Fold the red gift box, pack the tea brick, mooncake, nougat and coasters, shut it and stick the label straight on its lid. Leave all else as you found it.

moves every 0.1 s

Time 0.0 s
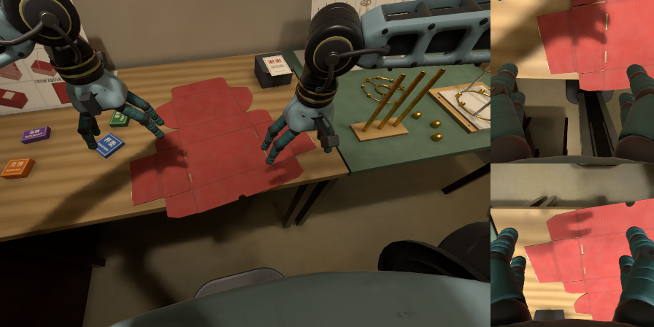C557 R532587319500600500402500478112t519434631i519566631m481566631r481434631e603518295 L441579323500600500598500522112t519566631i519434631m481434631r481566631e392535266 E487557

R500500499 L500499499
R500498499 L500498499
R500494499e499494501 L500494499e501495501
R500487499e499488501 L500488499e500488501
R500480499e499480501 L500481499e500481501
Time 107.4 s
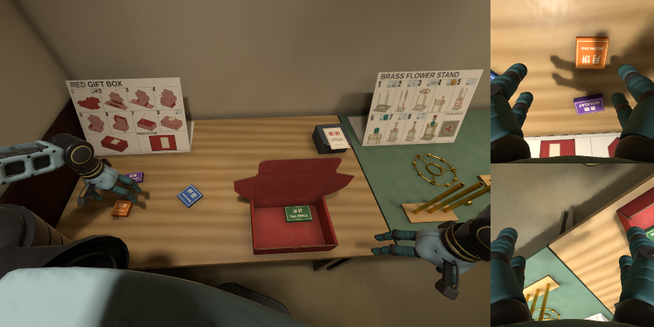C555 R597625274499600500415499553112t519434631i519566631m481566631r481434631e629547208 L399647327501600500400501506096t519556631i519444631m481444631r481556631e382548267 E520554

L475502496
hold
hold
hold
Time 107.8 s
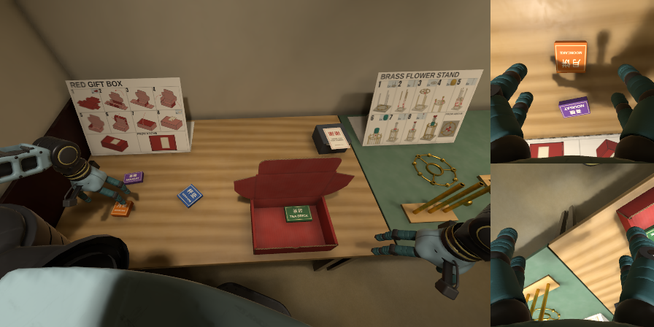C555 R597625274499600500415500553112t519434631i519566631m481566631r481434631e629547208 L393648327500600500400500507096t519556631i519444631m481444631r481556631e382548265 E520554

hold
hold
L501499499
L502499499
hold
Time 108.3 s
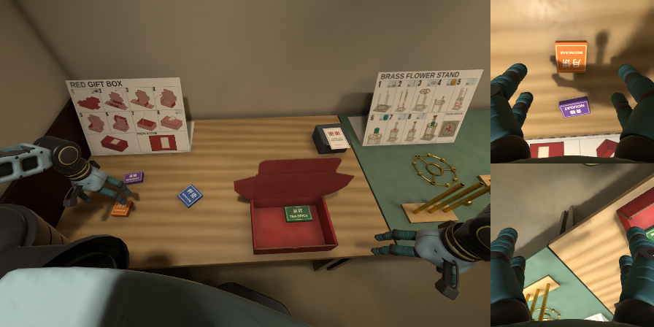C555 R597625274499600500415500553112t519434631i519566631m481566631r481434631e629547208 L393648327500600500400500507096t519556631i519444631m481444631r481556631e382548265 E520554

hold
hold
hold
L499513499t500489500i500510500m500510500r500489500
L498526499500499500500t500497501i500505501m500506501r500495501
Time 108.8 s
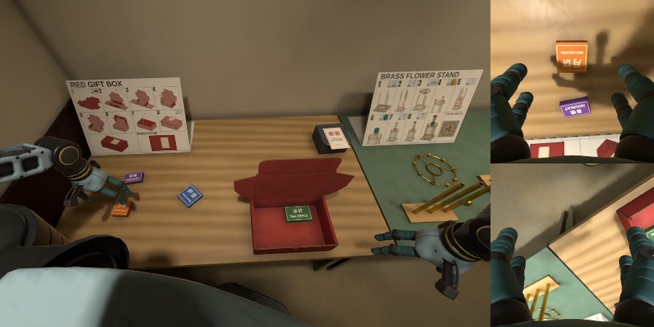C555 R597625274499600500415500553112t519434631i519566631m481566631r481434631e629547208 L393649327500600500400500507094t519555631i519445631m481445631r481555631e382548266 E520554

L498535499t500497500i500504500m500504500r500496500
L498536499t500496500i500504500m500505500r500496500
L498533499500499500500t500497499i500503499
L499529499t500497500i500503500
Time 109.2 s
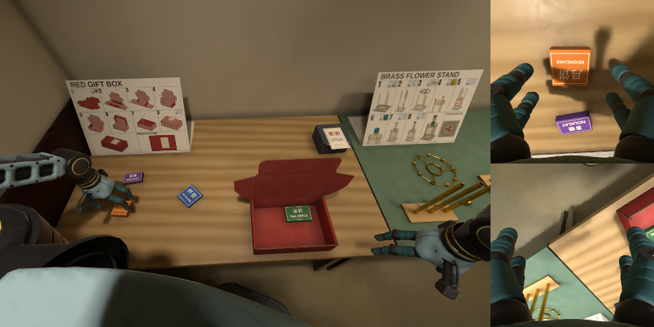C555 R597625274499600500415500553112t519434631i519566631m481566631r481434631e629547208 L392659327500600499400500506083t519549632i519451632m481451631r481549631e384550275 E520554

L499524498
L500520499t500495500i500507500m500508500r500493500
L500518498t500499500i500502500m500502500r500498500
L500516499501500500500t500495500i500508500m500508500r500493500
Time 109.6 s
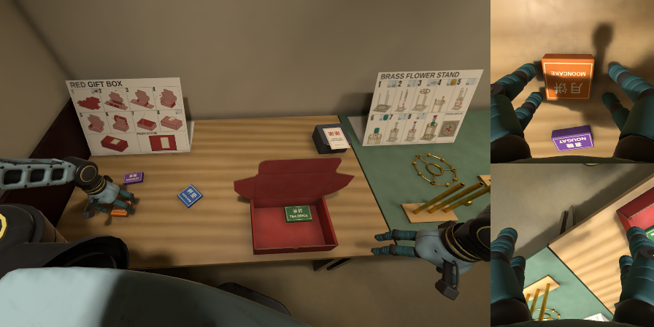C555 R597625274499600500415499553112t519434631i519566631m481566631r481434631e629547208 L392668327500600499400500505074t519545631i519456631m481457631r481544631e386552281 E520554

L500511499t500500499i500499500m500497500r500502500
hold
Lt500502500
hold
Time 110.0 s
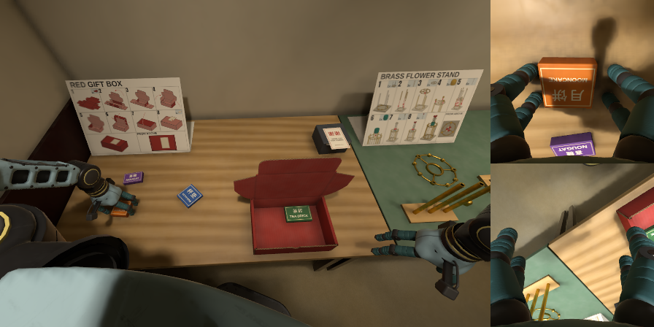C555 R597625274499600500415500553112t519434631i519566631m481566631r481434631e629547208 L392671326500600500400500505073t519545631i519456631m481456631r481545631e387553283 E520554

hold
hold
Lt500495500i500504500m500505500r500496500
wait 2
Lt500495500i500504500m500505500r500496500
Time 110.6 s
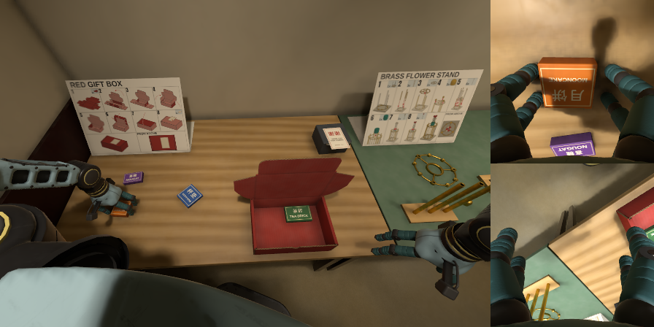C555 R597625274499600500415500553112t519434631i519566631m481566631r481434631e629547208 L392671326500600500400500505068t519542631i519458631m481458631r481543631e387553283 E520554

Lt500495500i500504500m500505500r500496500
Lt500495500i500504500r500496500
Lt500495500i500504500m500505500r500495500
Lt500495500i500505500m500505500
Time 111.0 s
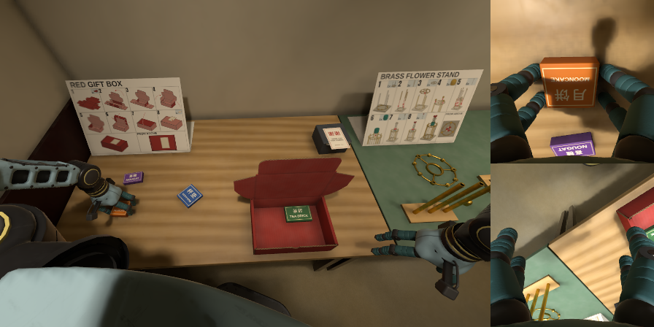C555 R597625274499600500415500553112t519434631i519566631m481566631r481434631e629547208 L392671326500600500400500505059t519537631i519462631m481463631r481540631e387553283 E520554

Lt500495500m500505500r500495500
L500500499t500495500i500505500m500505500r500495500
Lt500500499i500500499m500500499r500495500
Lt500501500r500495500
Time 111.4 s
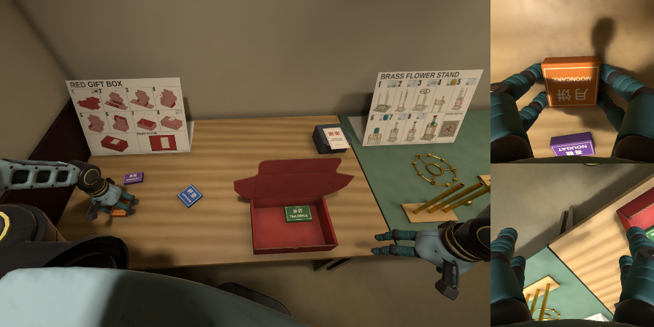C555 R597625274499600500415499553112t519434631i519566631m481566631r481434631e629547208 L392671327500600500400500505054t519534631i519464631m481465631r481536631e387553283 E520554

Lt500497499i500505499m500505499r500496499
Lt500492499i500511499m500512499r500491499
Lt500489499i500516498m500516498r500486498
Lt500490499r500485498
Li500513498m500513498
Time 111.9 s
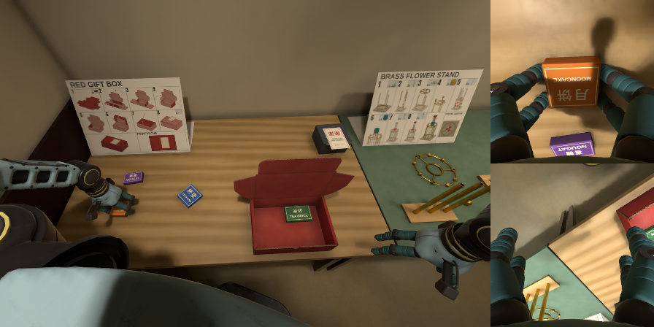C555 R597625274499600500415500553112t519434631i519566631m481566631r481434631e629547208 L392671327500600500400500505051t519533631i519466631m481468631r481534631e387553284 E520554

hold
Lr500486498
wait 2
L506488499
L514477500
L528472501
L542475502500499500500
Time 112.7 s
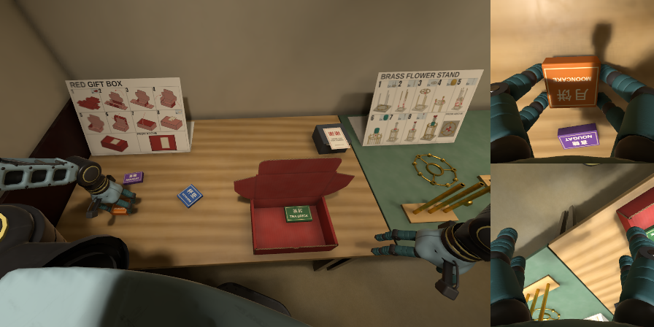C555 R597625274500600500415500553112t519434631i519566631m481566631r481434631e629547208 L396666327500600500400500505050t519532631i519466631m481468631r481534631e385551279 E520554

L555482503
L563489505500498500500
L567494504
L569496502
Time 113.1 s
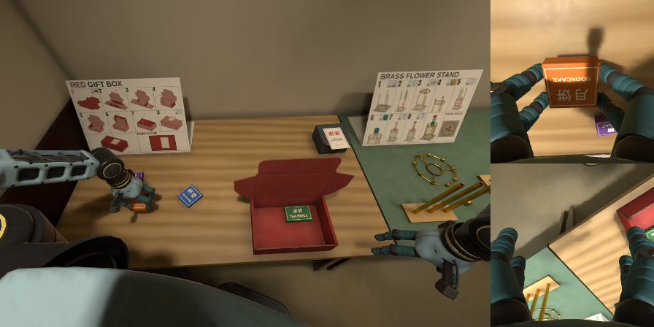C555 R597625274499600500415500553112t519434631i519566631m481566631r481434631e629547208 L415661328500600500400500504050t519532631i519466631m481468631r481534631e387552283 E520554

L569494498500499499500
L568490494500498499500
L565483488
L562478482500498500500
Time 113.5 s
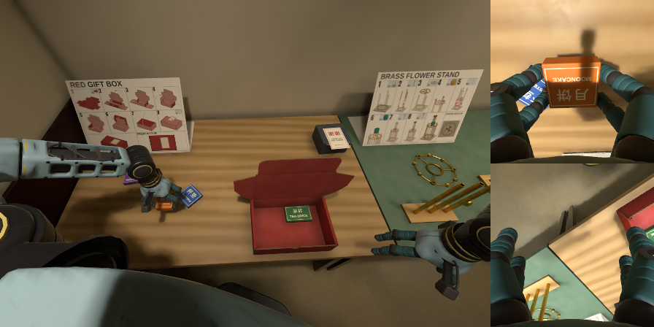C555 R597625274499600500415500553112t519434631i519566631m481566631r481434631e629547208 L438659327500600500400500502050t519532631i519466631m481468631r481534631e391554292 E520554

L559474476
L557472473500498500500
L558475473
L560479475500498499500
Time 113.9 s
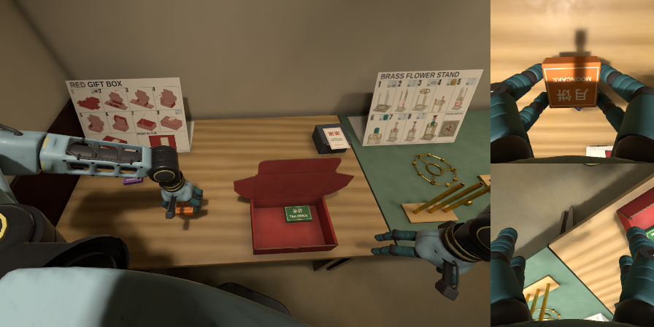C555 R597625274499600500415500553112t519434631i519566631m481566631r481434631e629547208 L458650319499600500400499500050t519532631i519466631m481468631r481534631e396556298 E520554

L563485478
L565488480
L566491481500499499500e552513538
L567493482500498499500
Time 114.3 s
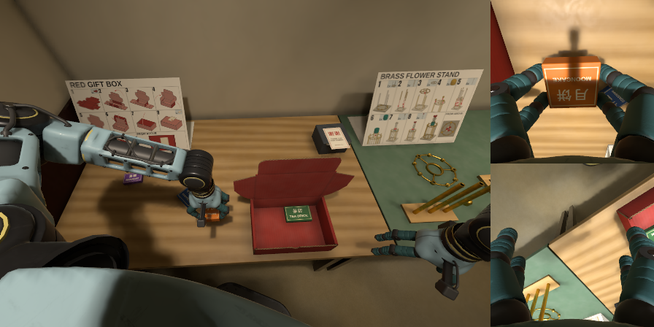C555 R597625274500600500415500553112t519434631i519566631m481566631r481434631e629547208 L480646312500600500400500498050t519532631i519466631m481468631r481534631e410561311 E520554

L567495483
L567498484
L567502484500499499500
L566508485500498499500e567517511
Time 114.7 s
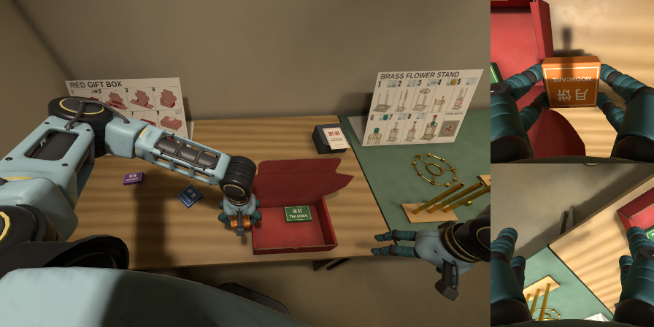C555 R596625274499600500415500553112t519434631i519566631m481566631r481434631e628547208 L502645307500600500400500497050t519532631i519466631m481468631r481534631e431566320 E520554

L562517486e565519504
L557525487e561521497
L546532489
L535536492
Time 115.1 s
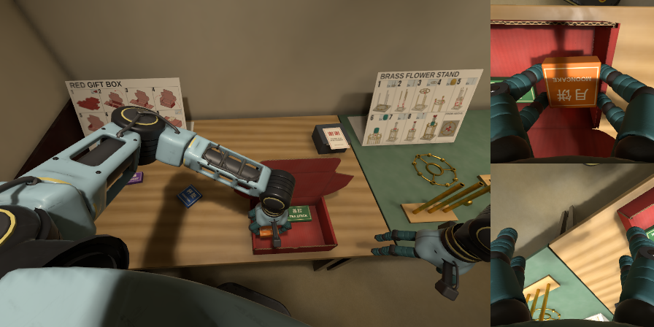C555 R596625274499600500415499553112t519434631i519566631m481566631r481434631e628547208 L522652303499600500400499495050t519532631i519466631m481468631r481534631e452573320 E520554

L522536495
L513533497
L506529499
L502525500
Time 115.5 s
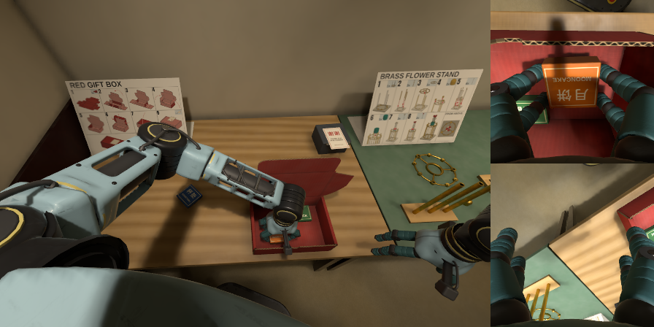C555 R596625274499600500415499553112t519434631i519566631m481566631r481434631e628547208 L529664301500600500400500495050t519532631i519466631m481468631r481534631e460579316 E520554

L500520500
L500516500
L499510499
L499505499
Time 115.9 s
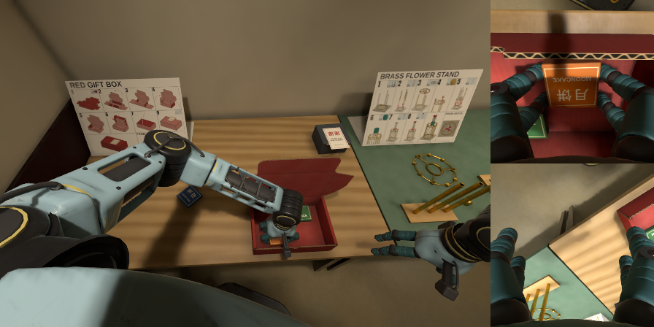C555 R596625274499600500415499553112t519434631i519566631m481566631r481434631e628547208 L529670301500600500400500495050t519532631i519466631m481468631r481534631e461582314 E520554

hold
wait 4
L498499500
hold
L498499500
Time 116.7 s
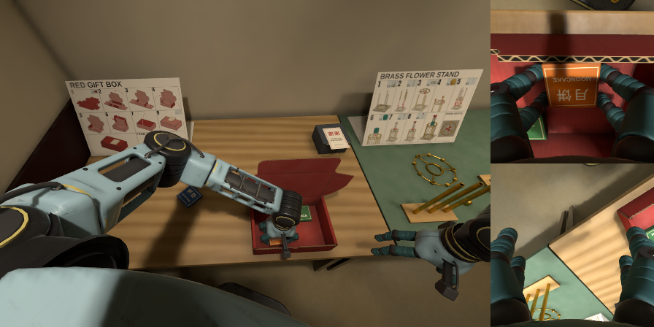C555 R596625274499600500415499553112t519434631i519566631m481566631r481434631e628547208 L529670301500600500400500495050t519532631i519466631m481468631r481534631e461583314 E520554

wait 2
Lt500495499i500507499m500507499r500493499
Lt500499500i500499500m500499500r500499500
Lt500502500i500498500m500498500r500502500
Lt500504500i500496500m500496500r500504500
Lt500505500i500497500m500497500r500505500
Lm500497500
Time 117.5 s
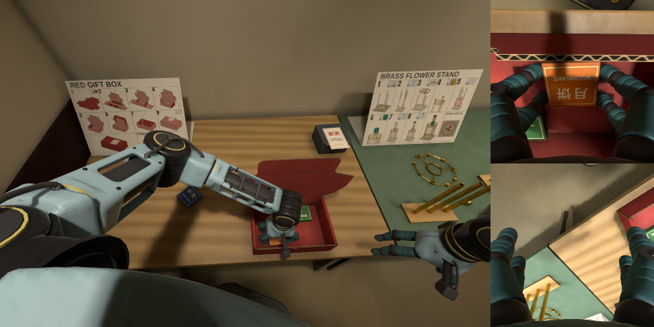C555 R596625274499600500415499553112t519434631i519566631m481566631r481434631e628547208 L529670301500600500400500495058t519536631i519462631m481464631r481537631e461583314 E520554

Li500499500r500501500
L499500500
Lm500499500
hold
L498492499
L497479499
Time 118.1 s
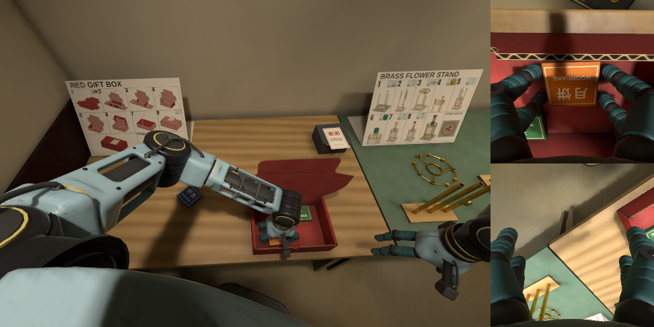C555 R596625274499600500415499553112t519434631i519566631m481566631r481434631e628547208 L529670301500600500400500495061t519538631i519461631m481462631r481539631e460582314 E520554

L492465500e489482512
L485455500e482476515
L473451500500496501500e471475515
L460454499500490501500e460475513
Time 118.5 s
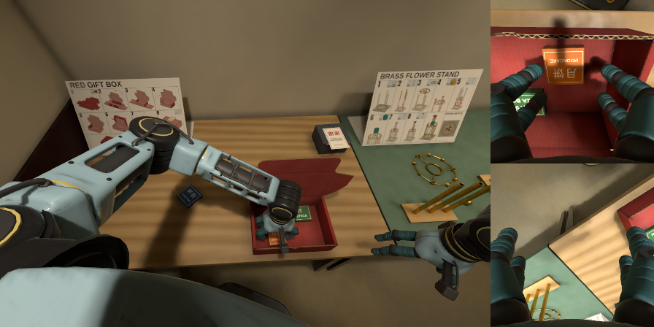C555 R596625274499600500415499553112t519434631i519566631m481566631r481434631e628547208 L525657301501600500400501494061t519538631i519461631m481462631r481539631e454576319 E520554

L448463499500484501500
L439474499500480501500
L433485500500478502500
L431492502500477502500
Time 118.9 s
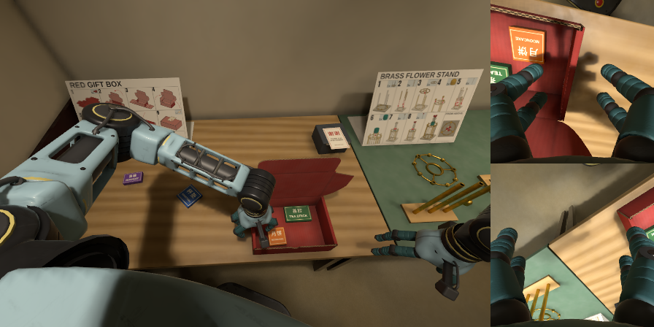C555 R596625274499600500415499553112t519434631i519566631m481566631r481434631e628548208 L509647302500600501403500477061t519538631i519461631m481462631r481538631e436569320 E520554

L431496505500477502500
L431497510501477502500
L433498517501477502500
L435497524501477502500
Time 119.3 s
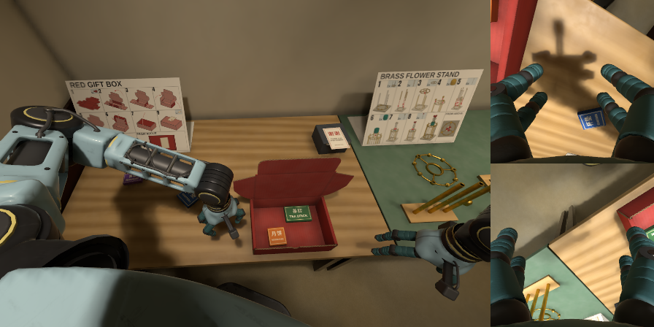C555 R597625274499600500415499553112t519434631i519566631m481566631r481434631e628547208 L487645304499600501412499453061t519538631i519461631m481462631r481538631e413565312 E520554

L438496531501477502500
L443494537501477502500
L446494542501477502500
L448495544501477502500
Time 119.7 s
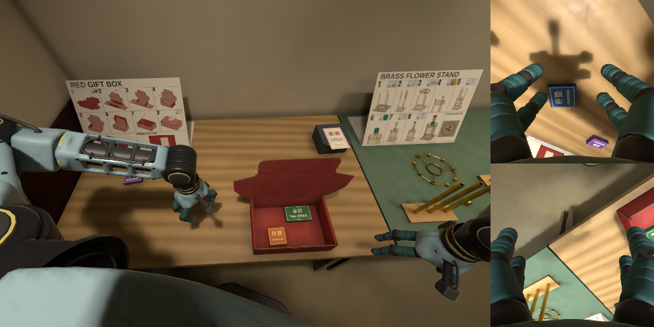C555 R597625274499600500415499553112t519434631i519566631m481566631r481434631e629547208 L465643317497600501430498429061t519538631i519461631m481462631r481538631e398558301 E520554

L447497543501477502500
L445499541501477501500
L443500539501477501500
L441501536501477501500
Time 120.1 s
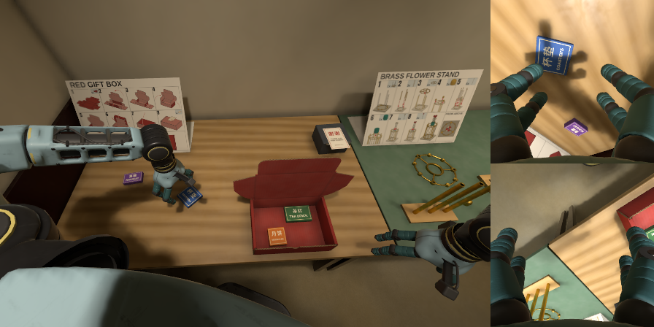C555 R597625274499600500415499553112t519434631i519566631m481566631r481434631e629547208 L449643330495600500449498414061t519538631i519461631m481462631r481538631e392554293 E520554

L440502534501477502500
L440504532501477502500
L439504531502477502500
L439505530502478502500
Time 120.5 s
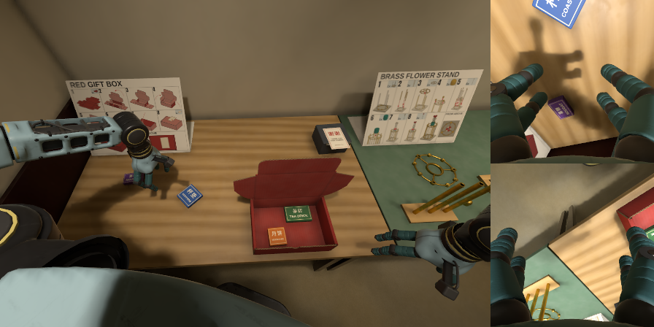C555 R597625274499600500415499553112t519434631i519566631m481566631r481434631e629547208 L426644343494600499477498403061t519538631i519461631m481462631r481538631e390553289 E520554

L438505529502478502500
L438506528501478502500
L438506527501477502500
L438506527502477502500e507504512
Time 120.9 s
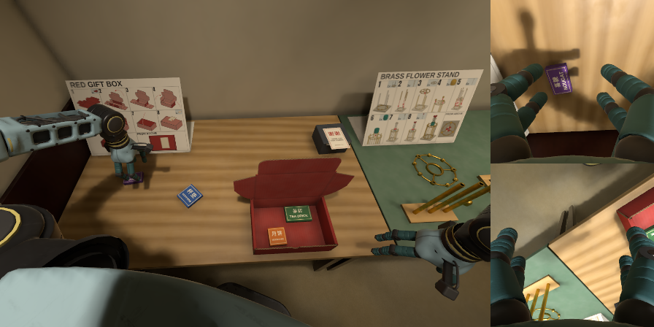C555 R597625274499600500415499553112t519434631i519566631m481566631r481434631e629547208 L405646353493600498503498400061t519538631i519461631m481462631r481538631e390553290 E520554

L449505522502481501500e509503515
L468502514e506502509
L486500506501495501500e504501506
hold
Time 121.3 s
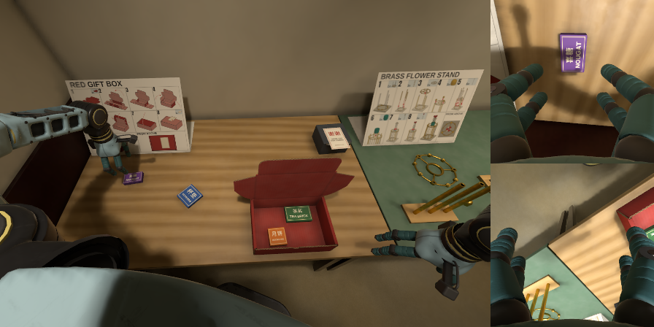C555 R597625274499600500415500553112t519434631i519566631m481566631r481434631e629547208 L392648358493600498520499402061t519538631i519461631m481462631r481538631e393554293 E520554

L500499499
hold
hold
hold
